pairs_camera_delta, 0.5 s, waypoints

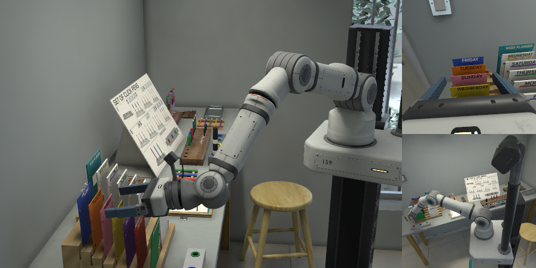R -193 156 1250, -98 13 17, 12 -32 94, 110. Base. Camera 1531, 0 -95 -32

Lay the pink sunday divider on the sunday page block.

position x=-26 y=+9 z=+6 rotation rx=+0.0 ry=-0.1 rz=+0.0 | base forward=+0 left=+0 turn_left=+0.0
